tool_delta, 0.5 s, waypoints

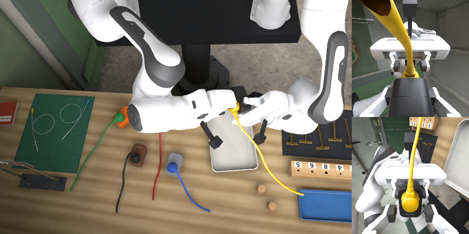R 77 785 359, 84 47 27, -50 87 2, 44. L 122 810 381, -86 -50 4, 50 -86 -2, 49. Camera 1083, -8 92 40, 100 9 0

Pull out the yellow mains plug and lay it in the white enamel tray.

R499500524499500500500 L500500500500500500490
